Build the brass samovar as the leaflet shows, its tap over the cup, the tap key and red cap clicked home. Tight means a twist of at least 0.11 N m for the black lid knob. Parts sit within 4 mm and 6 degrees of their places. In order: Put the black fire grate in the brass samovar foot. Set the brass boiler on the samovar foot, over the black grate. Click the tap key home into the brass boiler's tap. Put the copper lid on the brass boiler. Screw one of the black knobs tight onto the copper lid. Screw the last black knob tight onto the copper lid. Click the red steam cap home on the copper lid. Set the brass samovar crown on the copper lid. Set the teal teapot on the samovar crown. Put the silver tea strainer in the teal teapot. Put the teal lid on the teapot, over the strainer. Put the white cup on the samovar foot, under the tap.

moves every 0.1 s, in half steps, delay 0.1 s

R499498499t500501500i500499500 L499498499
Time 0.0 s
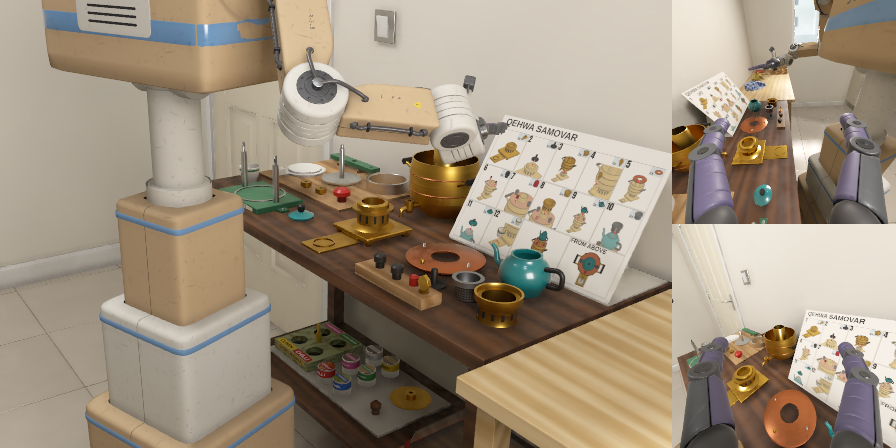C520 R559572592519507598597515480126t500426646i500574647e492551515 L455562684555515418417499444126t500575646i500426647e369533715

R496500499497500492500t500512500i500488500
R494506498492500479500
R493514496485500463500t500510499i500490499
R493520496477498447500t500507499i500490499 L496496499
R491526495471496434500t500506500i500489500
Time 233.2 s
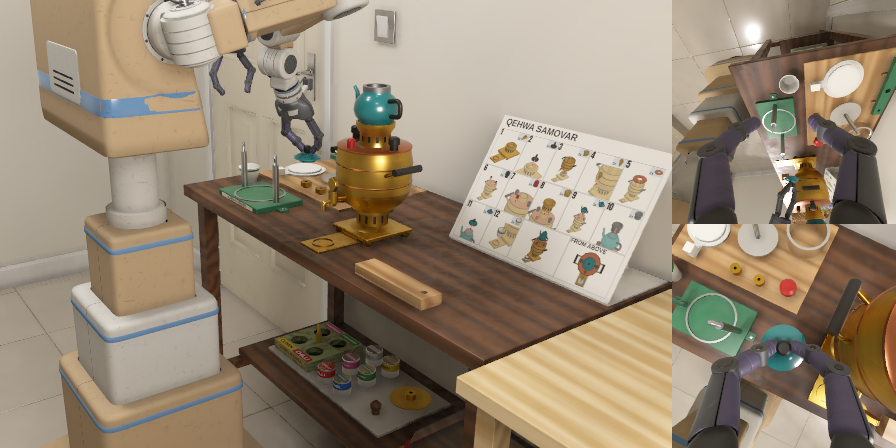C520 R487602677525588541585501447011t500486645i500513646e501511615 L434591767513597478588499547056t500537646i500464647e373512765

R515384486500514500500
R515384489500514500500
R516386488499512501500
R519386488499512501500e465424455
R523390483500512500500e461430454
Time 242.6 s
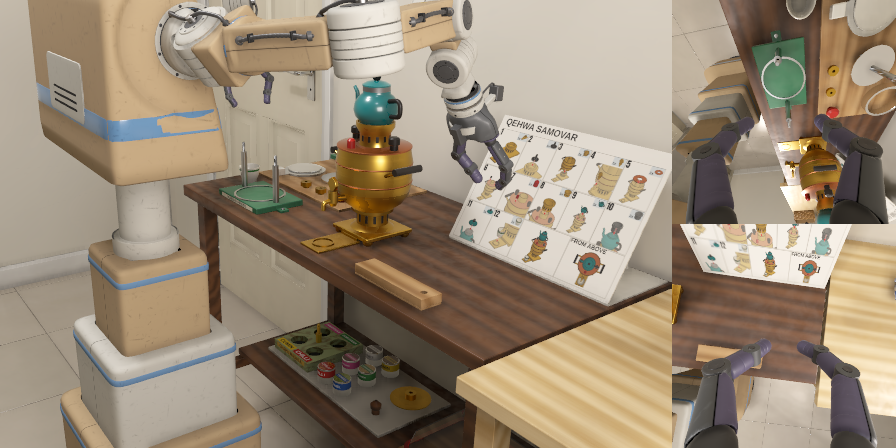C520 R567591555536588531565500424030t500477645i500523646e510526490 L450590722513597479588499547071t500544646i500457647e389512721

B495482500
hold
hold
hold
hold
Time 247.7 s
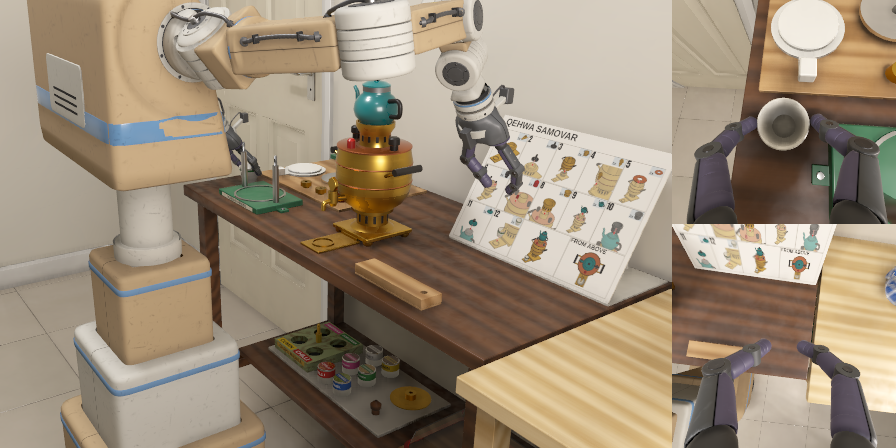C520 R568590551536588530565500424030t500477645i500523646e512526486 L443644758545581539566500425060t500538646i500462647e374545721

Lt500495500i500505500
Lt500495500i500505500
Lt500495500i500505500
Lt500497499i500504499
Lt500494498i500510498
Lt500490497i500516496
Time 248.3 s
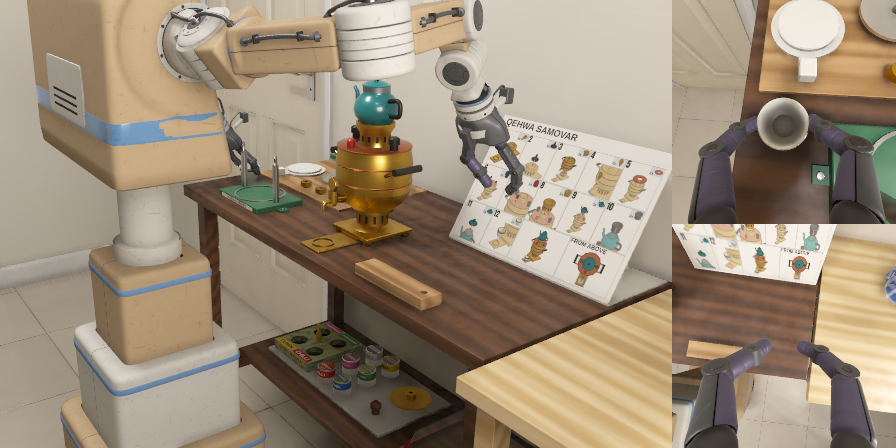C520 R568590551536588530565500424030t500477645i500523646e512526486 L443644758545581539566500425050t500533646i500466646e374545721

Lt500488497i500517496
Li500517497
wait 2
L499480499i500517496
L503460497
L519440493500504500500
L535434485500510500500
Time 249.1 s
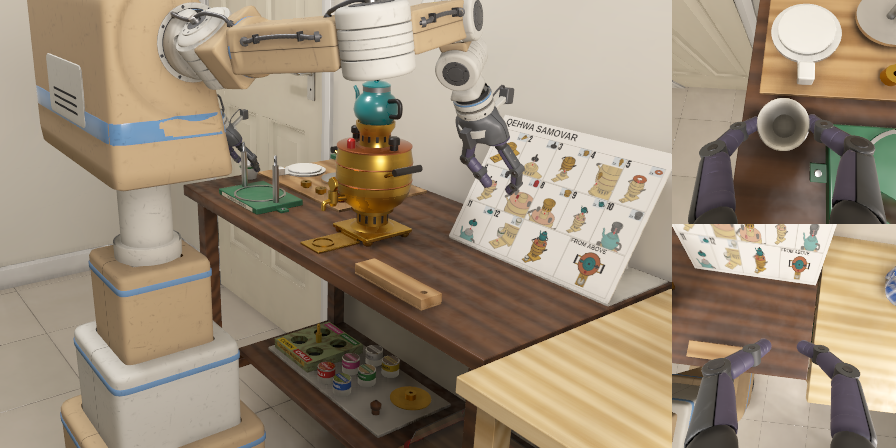C520 R568590551536588530565500424030t500477645i500523646e512526486 L443640758545581539566500424049t500532646i500467646e372543721

L546430461500514500500
L549430436500514500500e513462504
L546430421500516500500
L543432415500516500500
L542434414500518500500
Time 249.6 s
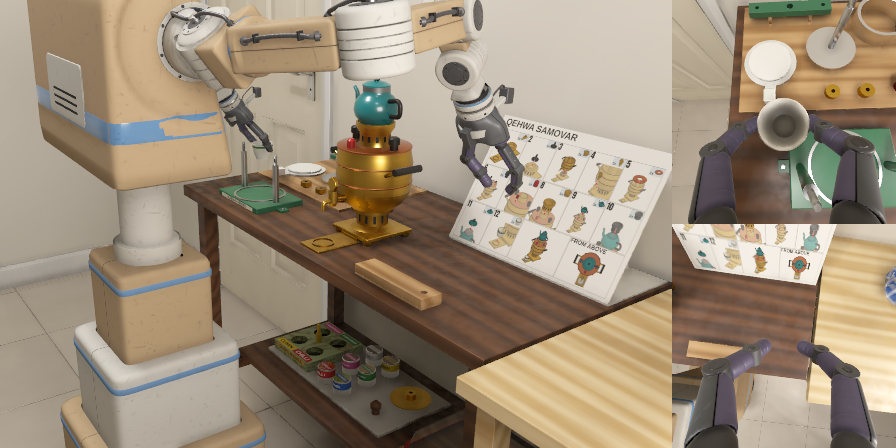C520 R568590551536588530565499424030t500477645i500523646e512525486 L454623746549580533556500417049t500532646i500467646e373535721

L542434411500518500500
L540440410499520501500
L540448407499520501500
L540460404500520500500e556470494
L541472400500520500500e567472490
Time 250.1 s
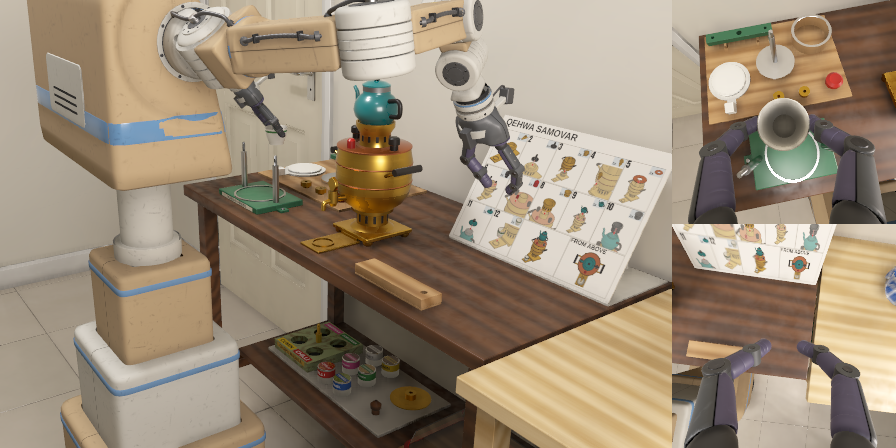C520 R568590551536588530565499424030t500477645i500523646e512526486 L466607720554581524540500409049t500532646i500467646e383526721

L539488396500520500500e573482487
L536504393500520500500
L531524396497520500500
L527540401497520500500
L524552404499520499500
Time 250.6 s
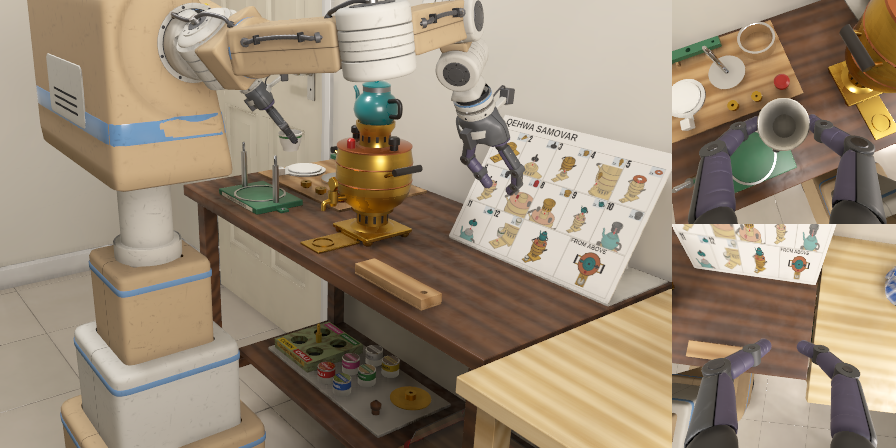C520 R569590551536588530565500424030t500477645i500523646e512526486 L476608692557581514523500403049t500532646i500467646e402526716

L523556408500520500500
L522560407500520500500e572546465
L519556407499518499500
L517554403499518499500
L514550403499518499500
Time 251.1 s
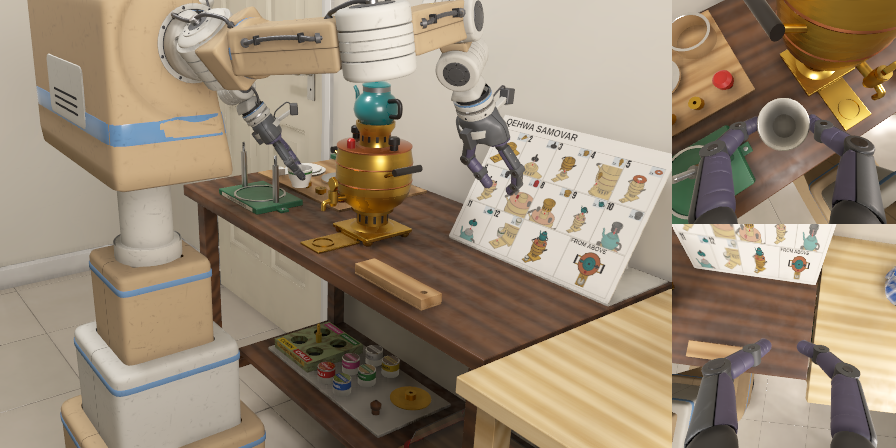C520 R569590551536588530565500424030t500477645i500523646e512526486 L482623668559581504507500400049t500532646i500467646e420538707

L513546399501518499500
L513542399501518499500
L514536403500516500500
L518532414499512499500
L528526442499508499500
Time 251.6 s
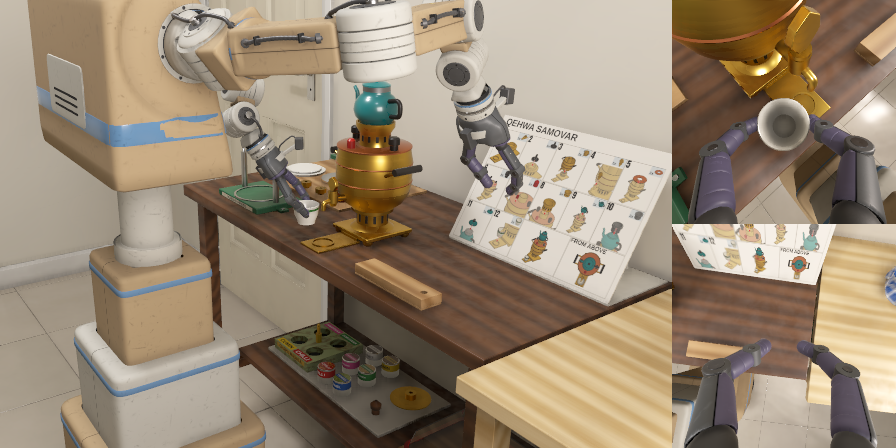C520 R569590551536588530565500424030t500477645i500523646e512526486 L487635641559581496492501400049t500532646i500467646e434550691

L537520471499506499500
L534510495
L525504508
L512498511
hold
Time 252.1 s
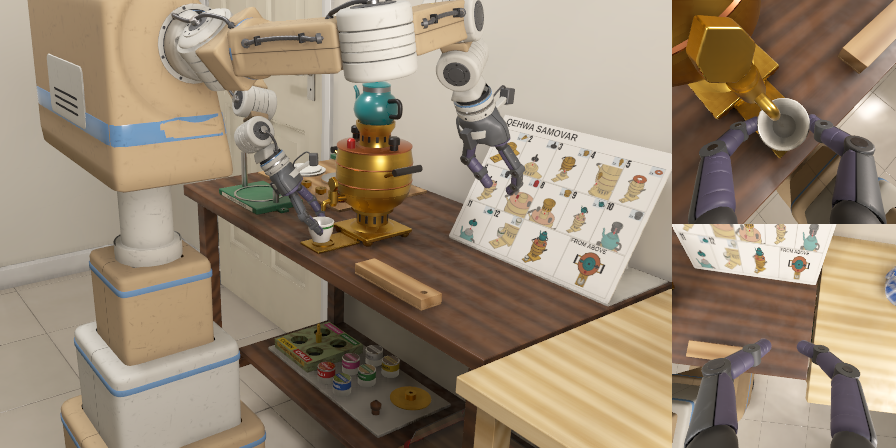C520 R569590551536588530565500424030t500477645i500523646e512526486 L495640636559581493488500401049t500532646i500467646e436552687

hold
hold
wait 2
L496498502
hold
L496498502
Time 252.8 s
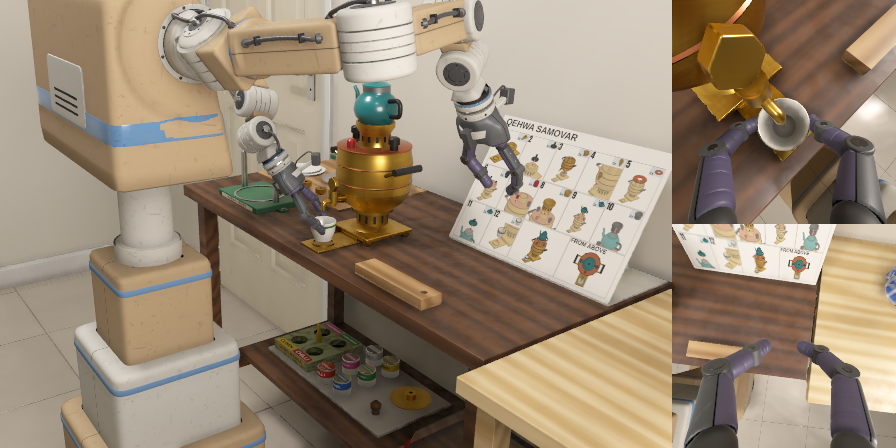C520 R569590551536588530565500424030t500477645i500523646e512526486 L495640637559580493488500401049t500532646i500467646e436552688

L496498502
hold
hold
hold
L497500500501500501500
L499502501503500503500
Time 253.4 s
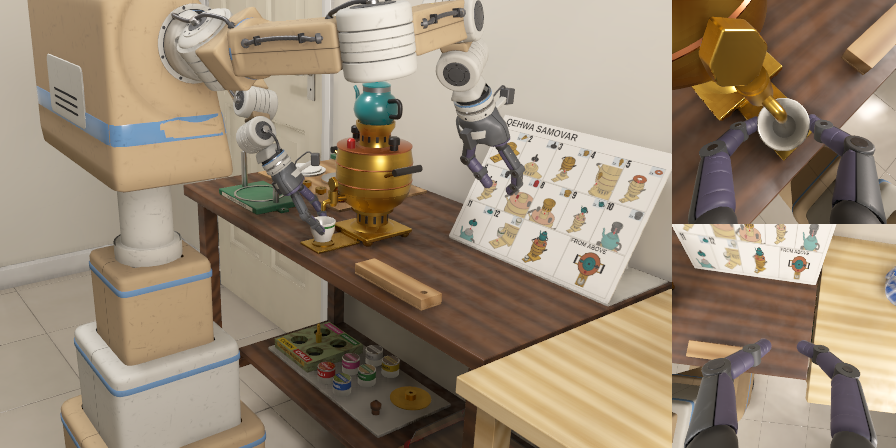C520 R569590551536588530565500424030t500477645i500523646e512526486 L495640637559580493488500401049t500532646i500467646e436552688

L500506500
L499508501
L497508500
L497506500
L497504500
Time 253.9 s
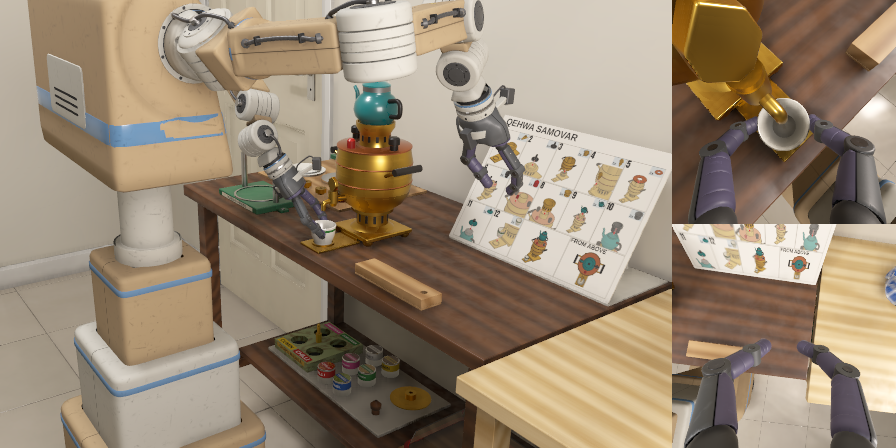C520 R568590551536588530565500424030t500477645i500523646e512526486 L495642637558581494488501401049t500532646i500467646e436554686

L497496500
L497496500
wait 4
Lt500490498
Lt500495499i500508498
Lt500501500i500499500
Lt500502500i500498500
Lt500504500i500496500
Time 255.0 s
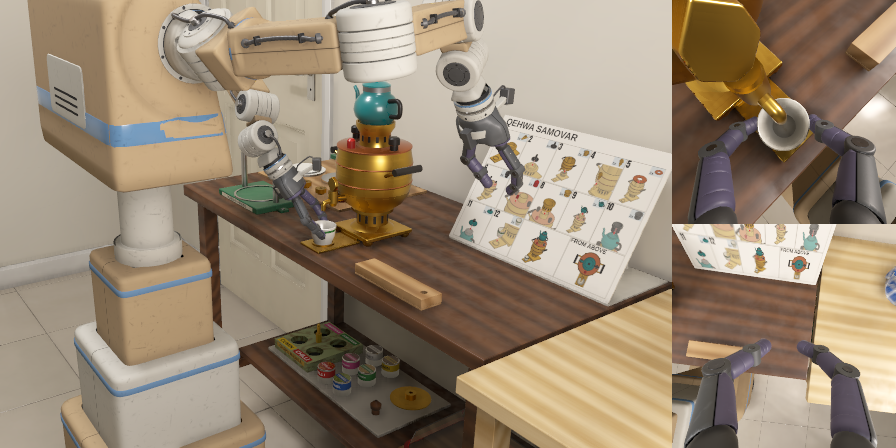C520 R569590551536588530565500424030t500477645i500523646e512526486 L495642637558581494488501401052t500534646i500465646e436554686

Lt500508500i500492500
Li500493500
Li500496500
hold
L494496500
hold
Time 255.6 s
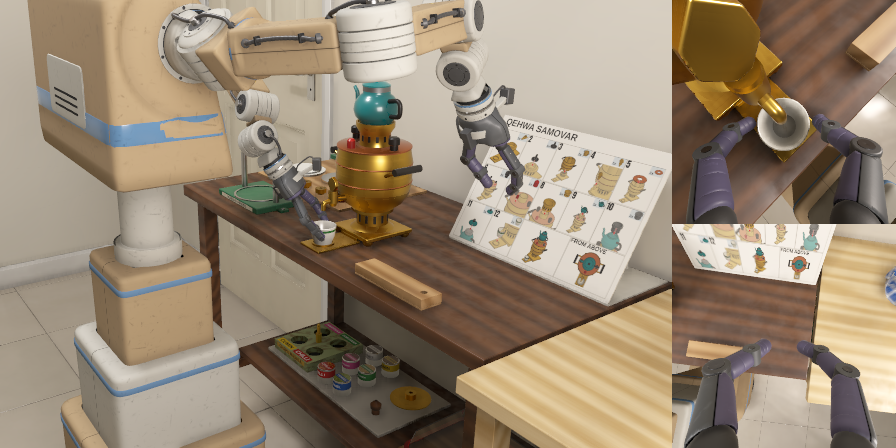C520 R569590551536588530565500424030t500477645i500523646e512526486 L495642637558581494488501401067t500542646i500459646e436554686

L490492502
L487488502
L479480503
L473476503
L463472502
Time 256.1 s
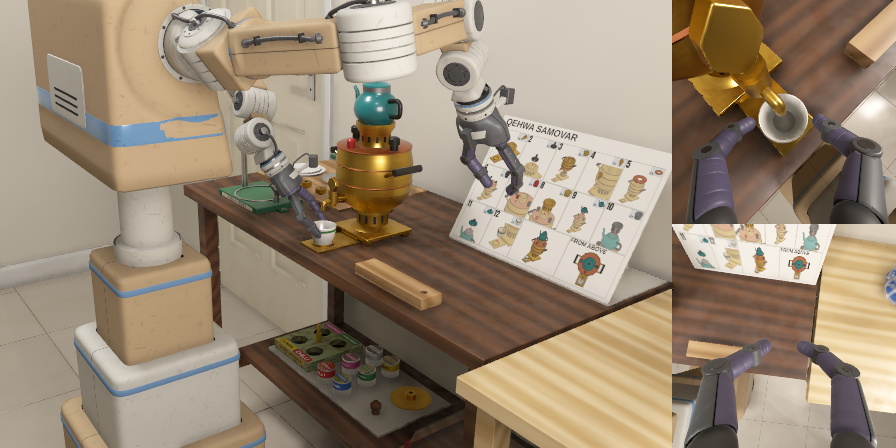C520 R569590551536588530565500424030t500477645i500523646e512526486 L492640637558581494488501401067t500542646i500459646e435552689

L453466504
L444466506
L441468506
L447472506
L459478504
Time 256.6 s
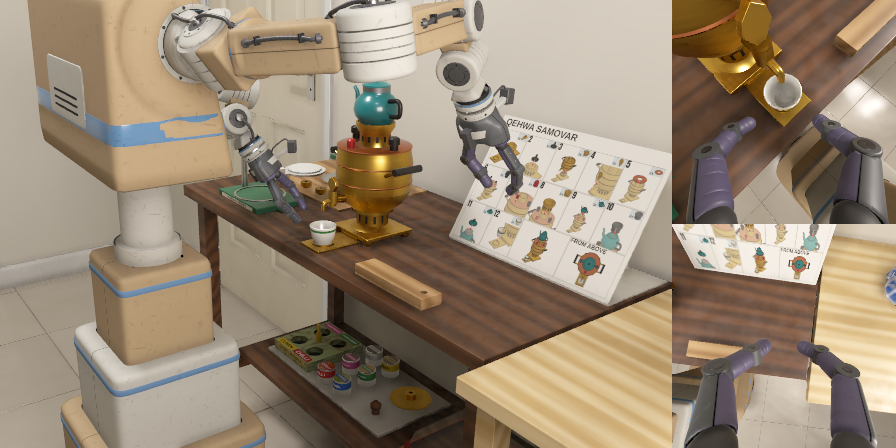C520 R568590551536588530565500424030t500477645i500523646e512526486 L480632639558581494488501401067t500542646i500459646e433547694

L475488501
L489494501
hold
hold
hold
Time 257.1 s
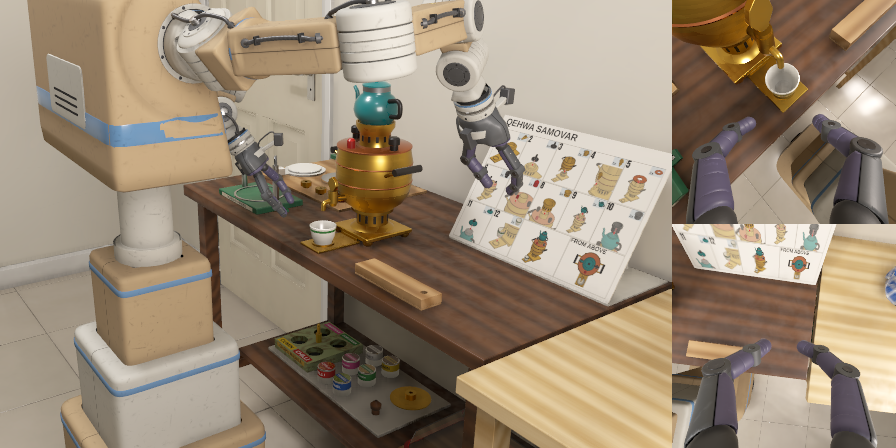C520 R569590551536588530565500424030t500477645i500523646e512526486 L475630639558581494488501401067t500542646i500459646e432547694

hold
hold
hold
hold
hold
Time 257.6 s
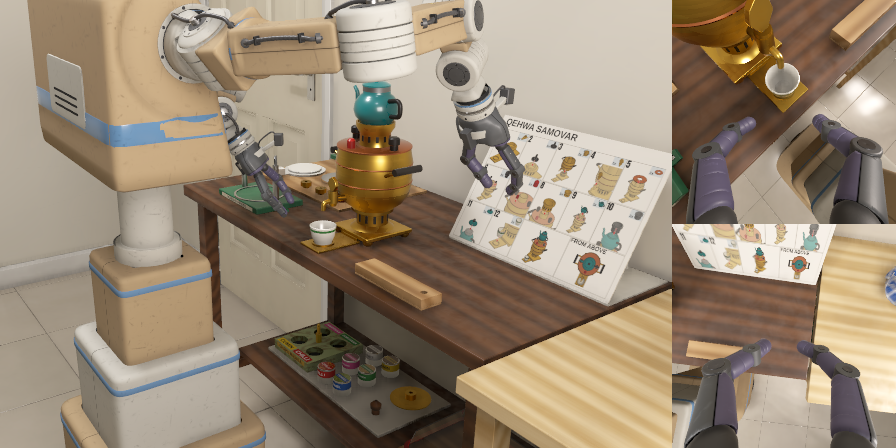C520 R569590551536588530565500424030t500477645i500523646e512526486 L475630639558581494488501401067t500542646i500459646e432547694

hold
hold
hold
hold
hold
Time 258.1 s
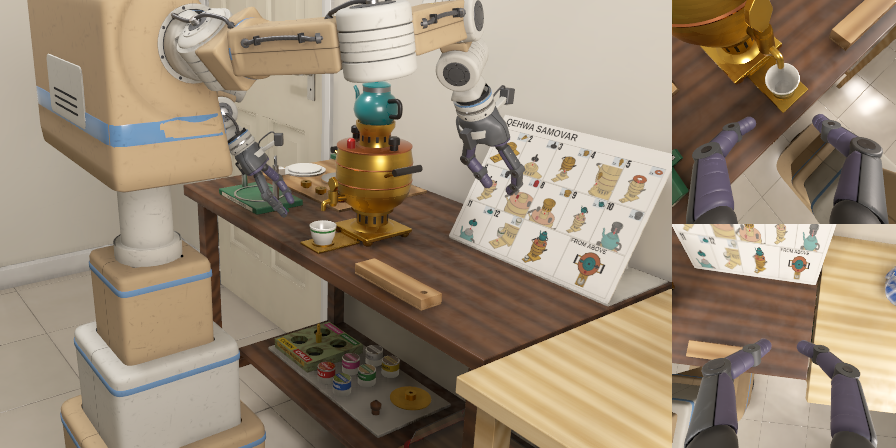C520 R569590551536588530565500424030t500477645i500523646e512526486 L475630639558581494488501401067t500542646i500459646e432547694

done
